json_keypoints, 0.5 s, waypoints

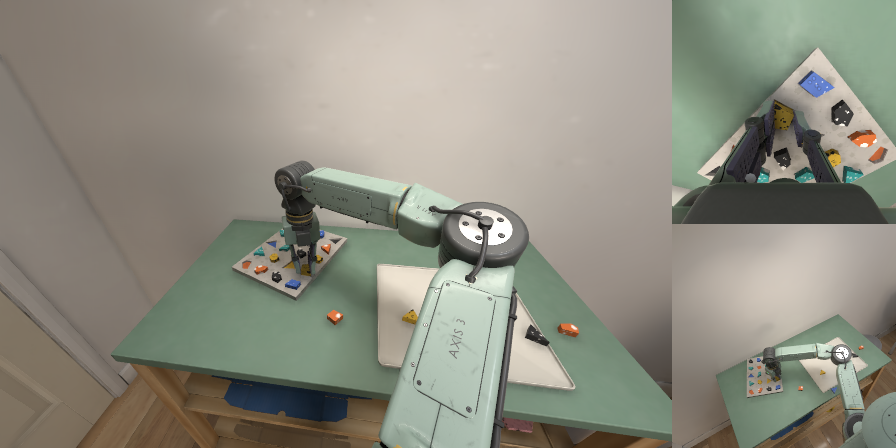R 728 150 41, 0 0 -100, -37 93 0, 23. Base. Camera 245 10 491, 84 10 -54, 11 -99 0
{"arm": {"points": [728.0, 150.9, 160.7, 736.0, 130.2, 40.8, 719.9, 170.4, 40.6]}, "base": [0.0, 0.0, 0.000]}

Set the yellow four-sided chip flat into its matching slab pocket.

{"arm": {"points": [727.7, 150.5, 155.7, 734.7, 132.6, 35.8, 720.7, 167.4, 35.6]}, "base": [0.1, -0.1, 0.000]}
